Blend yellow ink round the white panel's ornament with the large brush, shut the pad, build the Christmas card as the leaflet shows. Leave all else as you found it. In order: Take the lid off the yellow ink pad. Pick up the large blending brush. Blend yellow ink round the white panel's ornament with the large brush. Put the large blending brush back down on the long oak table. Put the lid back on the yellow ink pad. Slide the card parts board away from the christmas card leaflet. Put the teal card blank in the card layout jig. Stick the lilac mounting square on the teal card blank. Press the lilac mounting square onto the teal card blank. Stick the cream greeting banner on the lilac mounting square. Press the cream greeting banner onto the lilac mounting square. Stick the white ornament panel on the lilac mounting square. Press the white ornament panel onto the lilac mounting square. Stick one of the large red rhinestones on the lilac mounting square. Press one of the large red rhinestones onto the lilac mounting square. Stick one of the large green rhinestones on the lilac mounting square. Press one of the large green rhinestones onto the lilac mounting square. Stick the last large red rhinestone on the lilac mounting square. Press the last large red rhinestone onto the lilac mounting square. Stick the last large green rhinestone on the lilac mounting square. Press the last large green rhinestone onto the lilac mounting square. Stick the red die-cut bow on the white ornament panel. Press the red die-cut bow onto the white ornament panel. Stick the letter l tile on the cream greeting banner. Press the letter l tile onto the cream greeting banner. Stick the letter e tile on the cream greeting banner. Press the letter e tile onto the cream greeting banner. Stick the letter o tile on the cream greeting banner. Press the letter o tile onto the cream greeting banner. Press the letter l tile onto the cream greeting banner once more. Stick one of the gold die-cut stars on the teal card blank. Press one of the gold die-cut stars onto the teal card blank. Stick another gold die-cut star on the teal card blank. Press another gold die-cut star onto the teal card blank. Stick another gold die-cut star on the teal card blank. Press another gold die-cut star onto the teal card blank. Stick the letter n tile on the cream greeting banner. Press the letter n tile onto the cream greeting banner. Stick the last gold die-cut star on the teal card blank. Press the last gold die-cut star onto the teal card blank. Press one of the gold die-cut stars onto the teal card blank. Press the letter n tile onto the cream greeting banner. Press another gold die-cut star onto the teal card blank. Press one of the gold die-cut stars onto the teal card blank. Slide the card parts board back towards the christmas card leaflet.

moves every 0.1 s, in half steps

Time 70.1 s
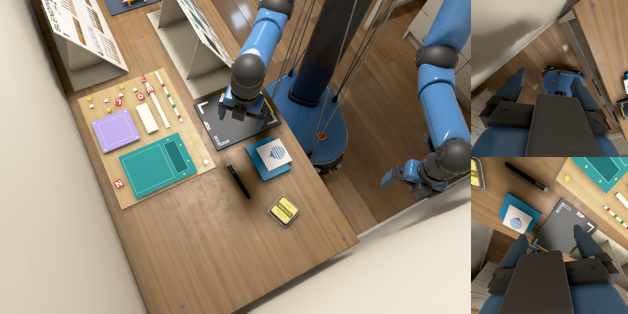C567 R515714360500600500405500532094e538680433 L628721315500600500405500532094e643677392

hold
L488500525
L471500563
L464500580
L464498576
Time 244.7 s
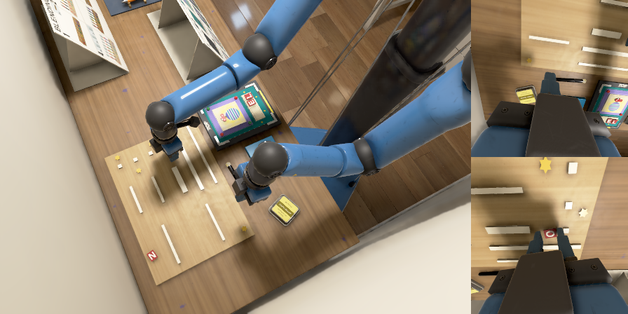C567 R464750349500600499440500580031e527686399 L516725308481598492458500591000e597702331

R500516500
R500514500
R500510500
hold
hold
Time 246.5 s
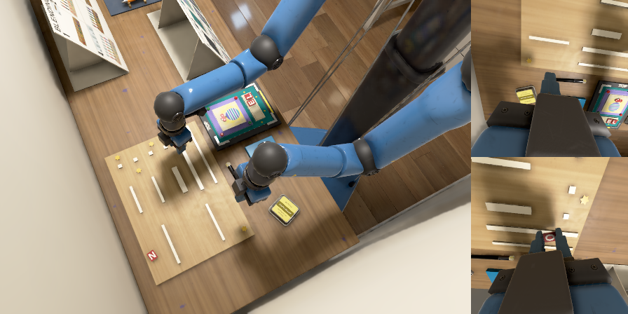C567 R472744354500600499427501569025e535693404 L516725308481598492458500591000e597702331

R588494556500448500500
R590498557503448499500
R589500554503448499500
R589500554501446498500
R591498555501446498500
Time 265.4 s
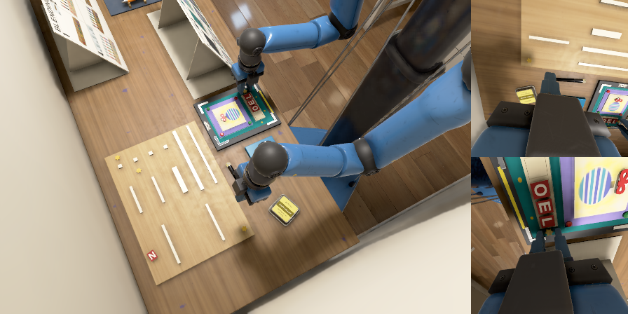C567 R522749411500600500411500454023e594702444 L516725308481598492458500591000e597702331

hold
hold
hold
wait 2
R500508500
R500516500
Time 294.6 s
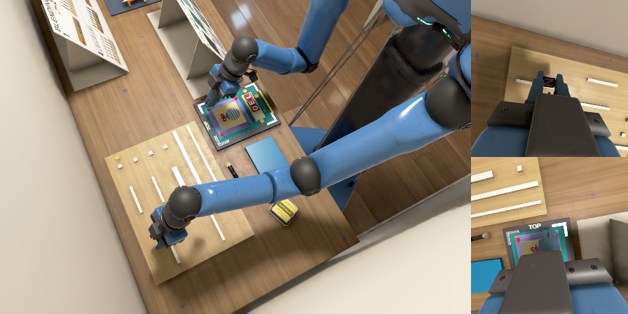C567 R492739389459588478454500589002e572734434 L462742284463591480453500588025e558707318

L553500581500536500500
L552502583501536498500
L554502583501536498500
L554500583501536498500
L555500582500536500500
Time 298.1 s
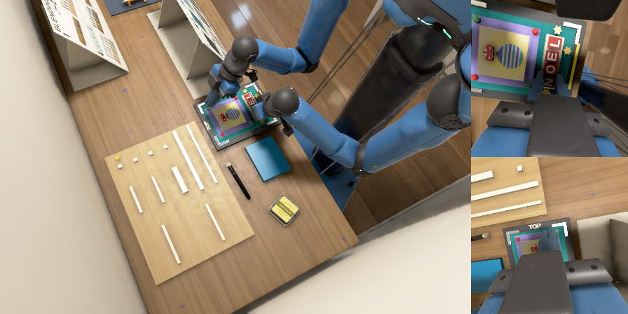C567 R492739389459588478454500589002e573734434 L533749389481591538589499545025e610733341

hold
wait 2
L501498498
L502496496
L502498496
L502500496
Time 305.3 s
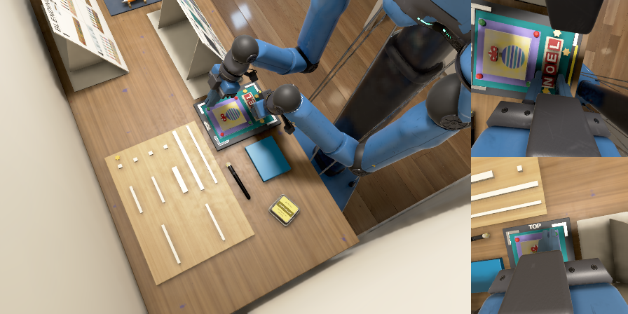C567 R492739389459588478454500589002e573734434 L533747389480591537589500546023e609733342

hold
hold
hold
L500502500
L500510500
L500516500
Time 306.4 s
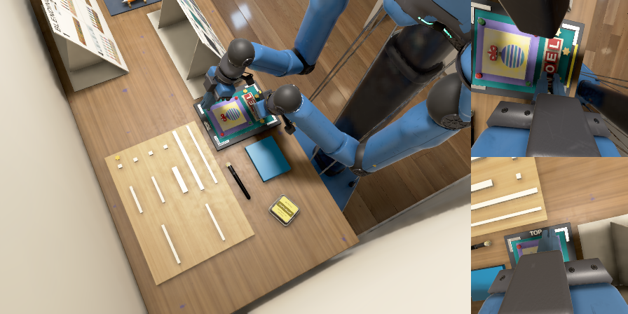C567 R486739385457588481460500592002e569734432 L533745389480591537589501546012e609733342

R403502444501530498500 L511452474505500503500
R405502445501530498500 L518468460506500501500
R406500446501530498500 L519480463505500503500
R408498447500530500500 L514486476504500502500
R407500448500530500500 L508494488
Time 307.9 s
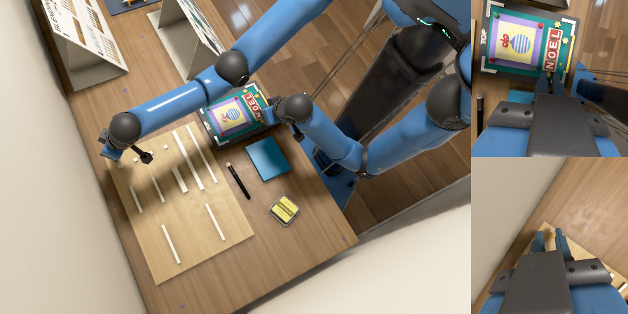C567 R420741346460591513531500595025e509690387 L537738381479588541589500546012e612734340

R493498496
hold
hold
hold
hold
R502530505
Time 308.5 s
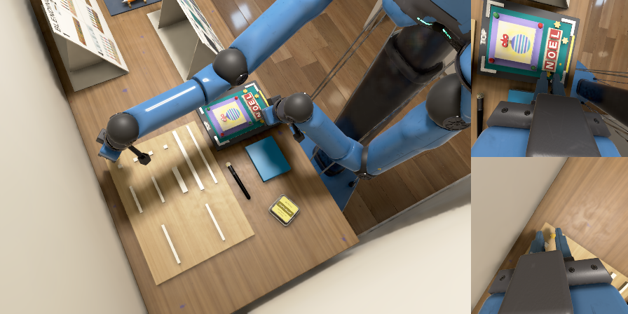C567 R420741346460591513532500595025e508687386 L537738381479588541589500546012e612734340

R503558508501500503500
R504552506
R502530501
R500516500
R500508500
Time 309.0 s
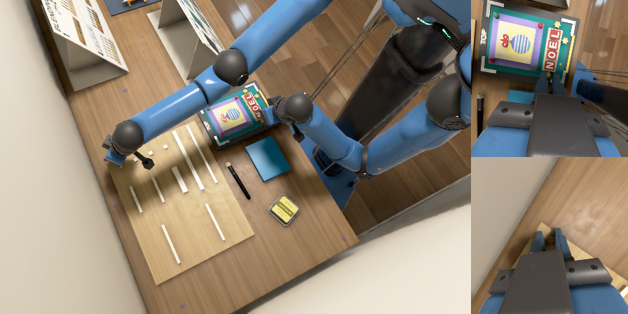C567 R420752347459590514532500595025e508688386 L537738381479588541589500546012e612734340

hold
hold
R500500500500500500485
hold
hold
hold
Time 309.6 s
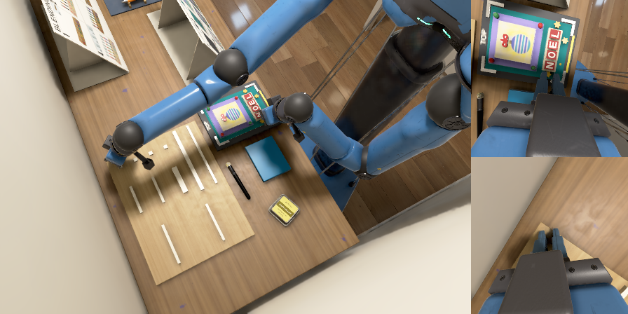C567 R420752347459590514532500595015e508688386 L537738381479588541589500546012e612734340

hold
hold
R500476500
R500452500
R502448501
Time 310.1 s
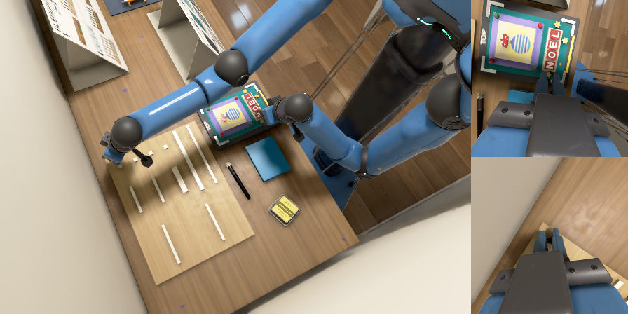C567 R420747347459590513532500595015e508689387 L537738381479588541589500546012e612734340

R502452501
R500462500
R500474500
R500488500
hold
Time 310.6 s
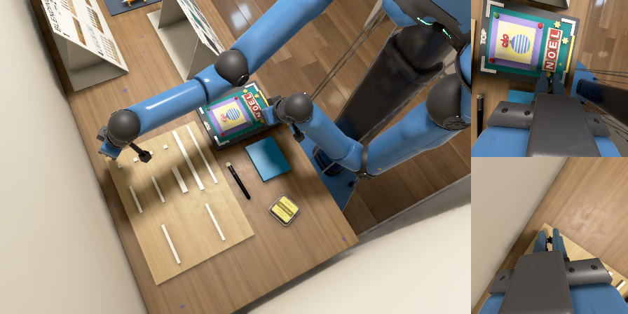C567 R420738347459590514532500595015e508689387 L537738381479588541589500546012e612734340

hold
R500496500 L500494500
R500486500e500486500 L500484500e500488500
R500470500e500470500 L500472500e503472499
R502456501e500460500 L502458501e500460500
R502448501e500458500 L502448501e495458502
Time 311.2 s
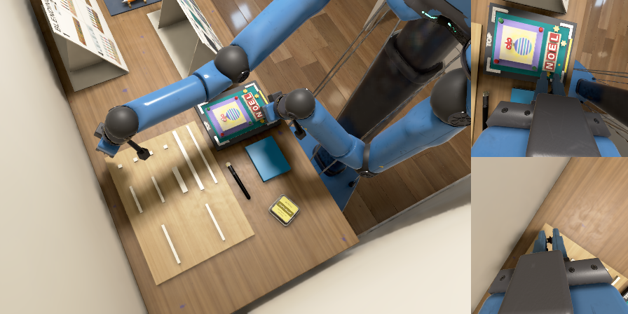C567 R420732347459590514532500595015e508684387 L537732381478588541589500546012e612728340

R502450501e498456499 L500450500e495458502
R500454500e498456499 L500456500e500458500
R500456500e500456500 L500456500e500458500
R500456500e500458500 L500456500e500458500
R500458500e500458500 L500458500e503460499
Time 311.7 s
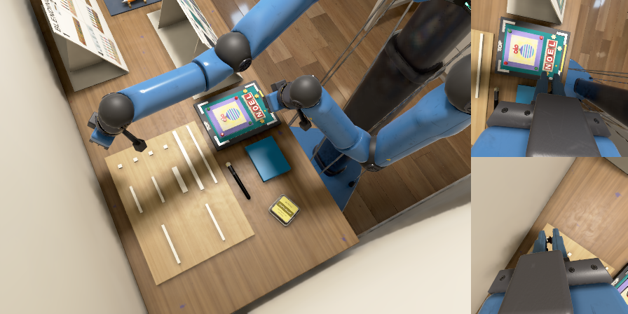C567 R420720347459590514532500595015e508672387 L537720381478588541589500546012e611716340

R502460501e500458500 L500460500e503460499
R502460501e500458500 L500460500e503458499
R500466500e500458500 L500466500e508458497
R500480500e500468500 L502480501e511468496
hold
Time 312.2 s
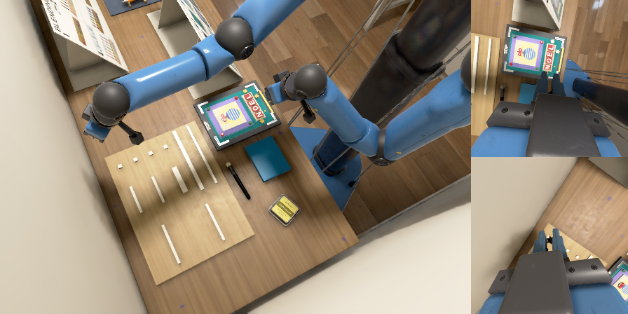C567 R420710347459590514532500595015e508661387 L537710381479588541589500546012e612705340

L500498500
hold
hold
hold
R530504511500494500500 L511510483
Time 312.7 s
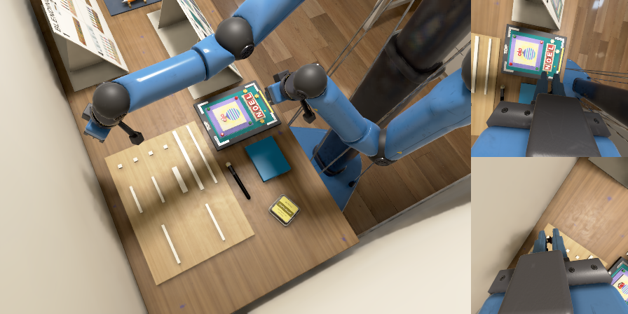C567 R420710347459590514532500595015e509661387 L537710381479588541589500546012e612705340

R560514524500488500500 L520522465
R579520531500486500500 L522524462
R589520532500484500500 L517520466
R595524535501482498500 L512516477
R595526537501482498500
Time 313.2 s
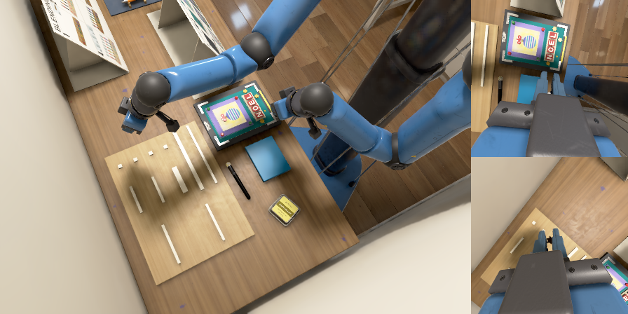C567 R441715355458590507518501598015e526685398 L542715372479588542589500546012e621706337

R597526538501482498500 L501500498
R597528538502480501500
R598526536502480501500
R599526535501482498500
R598526536501482498500
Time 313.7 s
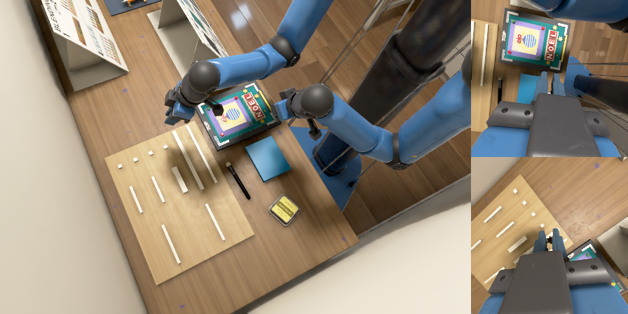C567 R468722365457590500500500600015e549700414 L542715372479588541589500546012e622706337

R598526536500480500500
R598526536500480500500
R598526536501480498500
R596526535501482498500
R596524535500482500500 L500500500
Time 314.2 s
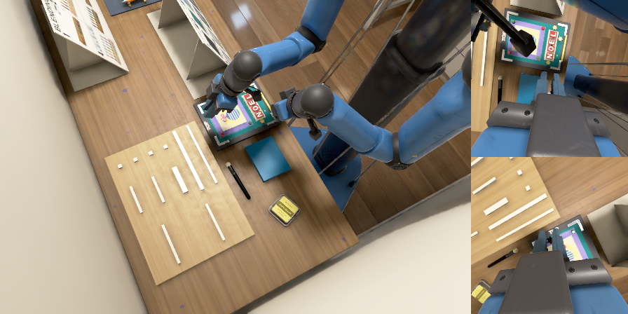C567 R492728375457590493483500599015e571706433 L542715372479588541589500546012e622706337

R596524535500480500500
R596526535500480500500
R596526535500482500500
R596524535498482499500
R590524535499482497500
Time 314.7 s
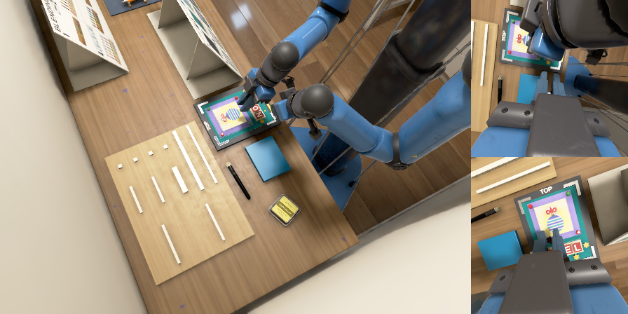C567 R521736386459590485464500593015e589700460 L542715372479588541589500546012e622706337

R579522531501484498500
R564516524500486500500
R546512516500490500500
R529508510
R513504505500498500500
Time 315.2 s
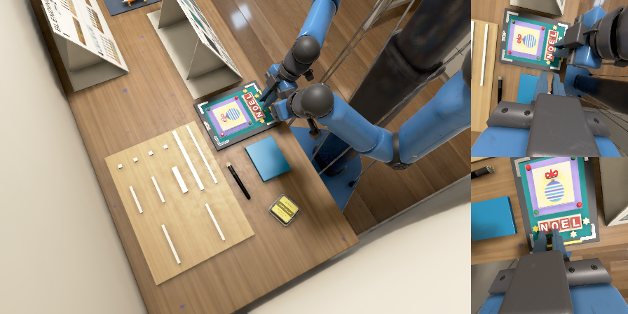C567 R537740392461590481454499589015e589692478 L542715372479588541589500546012e622706337

hold
hold
hold
hold
R499530497501502498500
R499556493
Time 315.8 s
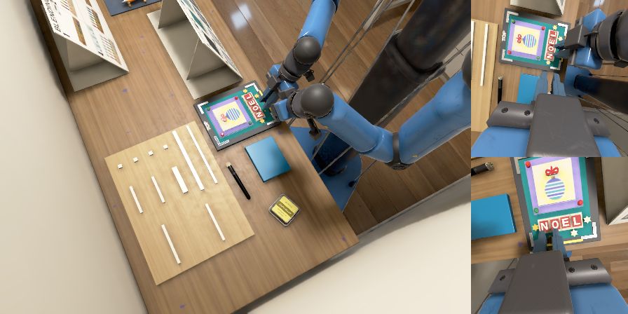C567 R537743392462590481455499589015e589692478 L542715372478588541589500546012e622706337

R499546493500502500500
R501524498
R502512501
R500506500
hold
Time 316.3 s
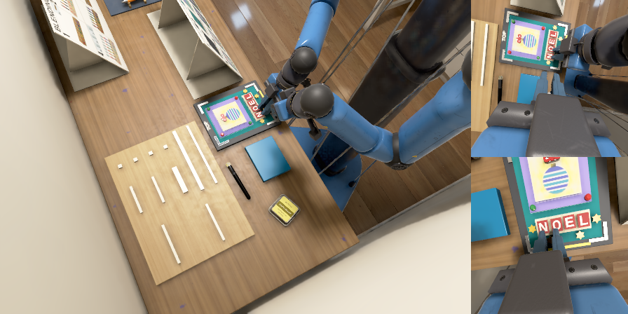C567 R537750391461590481455499589015e588693477 L542715372478588541589500546012e622706337

R500500500
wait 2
R500498500
R501496498
hold
R503500499
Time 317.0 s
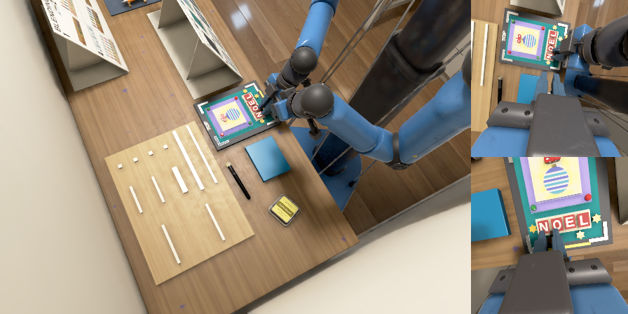C567 R537750391461590481455499590015e588693477 L542715372479588541589500546012e622706337

R502502501
R500502500500500500510
R500502500500500500506
hold
hold
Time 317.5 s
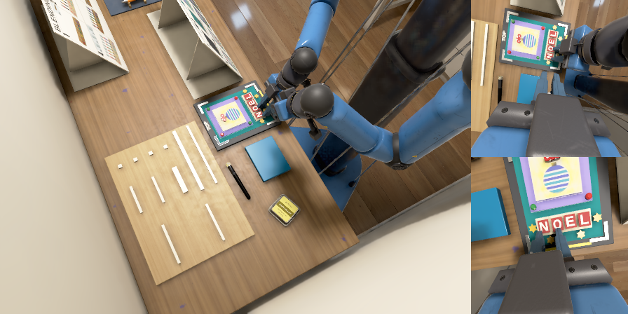C567 R537751391461590481455499590025e587693477 L542715372479588541589500546012e622706337

R500498500501500498500
R504492502506500488500
R505486503510500476500
R507492504515500467500
R510500503519500463500
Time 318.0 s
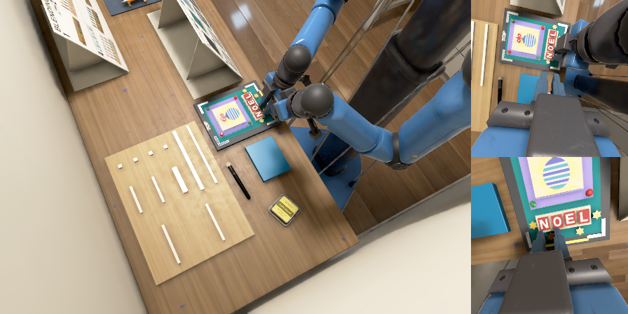C567 R538749392476596488455500589021e591696469 L542715372478589541589500546012e622706337

R510504503519500463500
R509502505516500463485
R504500504512500477500
hold
R502500501
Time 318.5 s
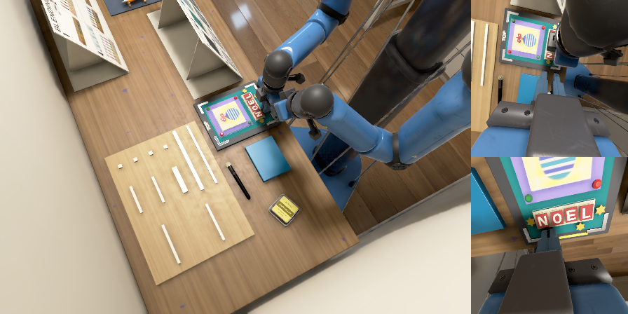C567 R540749393501600500455500589002e588701455 L542715372479588541589500546012e622706337

R502502501
R502510501
R500516500
R500512500
hold
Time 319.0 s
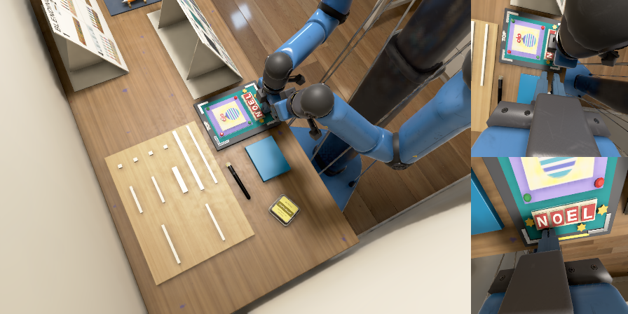C567 R540751393500600500455500589002e588701456 L542715372478588541589500546012e622705337

hold
hold
R499480497498492499523 L504528488
R498456495498482499500 L510558476
R497464487500458500500 L514568471
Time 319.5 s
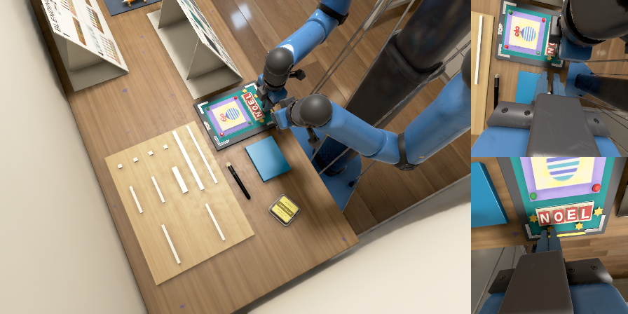C567 R540746392501600500449501586005e588701455 L543722369479589541589500546012e627705337

R497490480500434500500 L516564472
R496502478500424500500 L513558475
R493504478500422500500 L510548480
R493506478500420500500 L506536488
R496506478500422500500 L503524490
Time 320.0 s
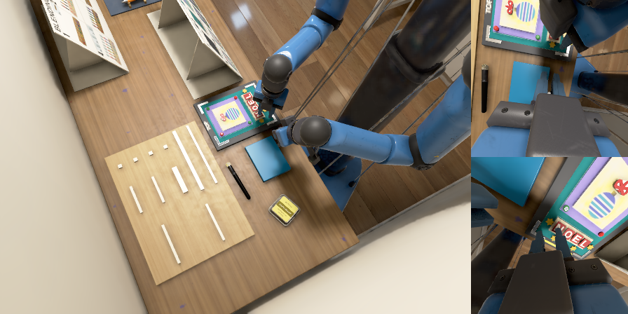C567 R539746386501600500403501526025e583703451 L546737363479588542589500546012e636704337

R496506478500422500500 L503512495
R495504479500424500500
R496504482500432500500
R497504485498442499500
R497502487498458499500
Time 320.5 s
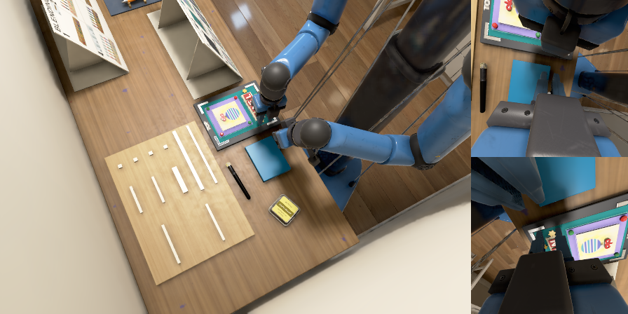C567 R538747381501600500407501463025e580704447 L547738363478588541589500546012e637704337

R497502492499472502500
R499500497499486502500
R501500498
hold
R500500500
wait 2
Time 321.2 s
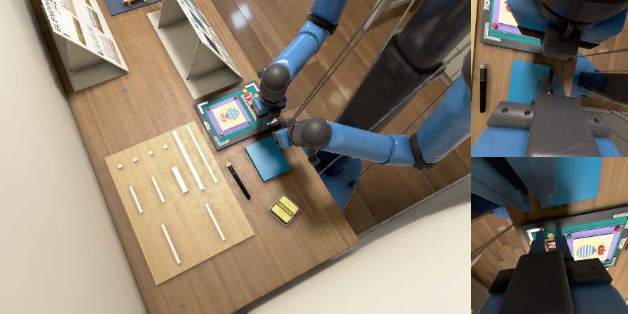C567 R537748380500600500411500455025e580704446 L547738363479588541589500546012e637704337

R499510502
R500520504500498500500
R501520503
R500512500
hold
